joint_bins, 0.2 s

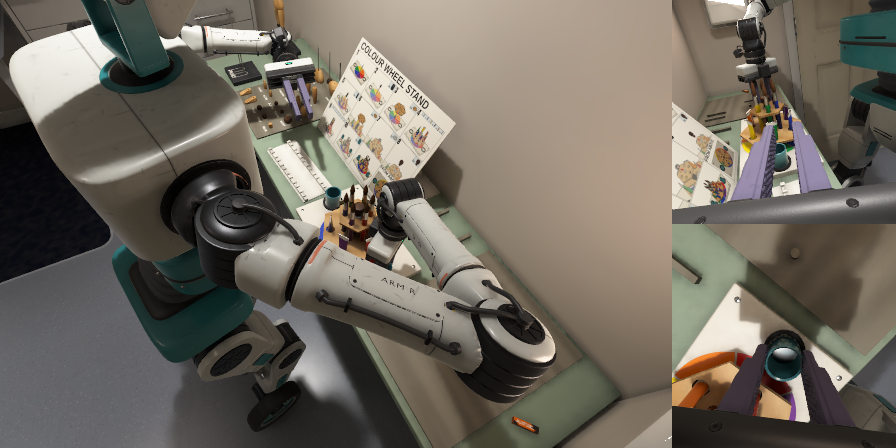R joints 78 64 -103 127 -109 74 138, 334 -255 53, 0 0 -100, -95 -32 0, 40. L joints 54 50 -67 73 -31 89 -101, 415 150 201, -36 -91 -20, -93 37 0, 20. Torso joints 372. Base. Camera -13 -482 787, 38 44 -82, 77 -63 2

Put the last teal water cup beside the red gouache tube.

128 128 128 128 128 128 128 114 128 128 128 128 128 128 128 40 128 128 128 128
